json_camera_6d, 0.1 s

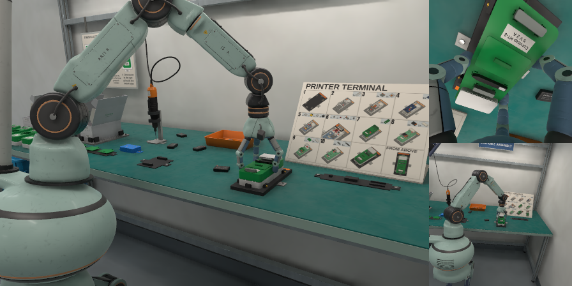R 134 67 1001, 4 97 25, -84 -10 54, 86, tips 0 -50 148, 41 31 147, -41 31 147. Base. Camera 1172, -4 -97 -25
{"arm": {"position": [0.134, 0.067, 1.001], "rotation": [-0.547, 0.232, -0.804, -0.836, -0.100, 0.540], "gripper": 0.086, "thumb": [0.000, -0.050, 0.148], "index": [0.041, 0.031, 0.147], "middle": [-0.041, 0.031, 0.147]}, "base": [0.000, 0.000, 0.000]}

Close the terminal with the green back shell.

{"arm": {"position": [0.134, 0.073, 1.002], "rotation": [-0.547, 0.231, -0.805, -0.836, -0.101, 0.539], "gripper": 0.071, "thumb": [0.000, -0.016, 0.140], "index": [0.027, 0.011, 0.144], "middle": [-0.028, 0.011, 0.144]}, "base": [0.000, 0.000, 0.000]}
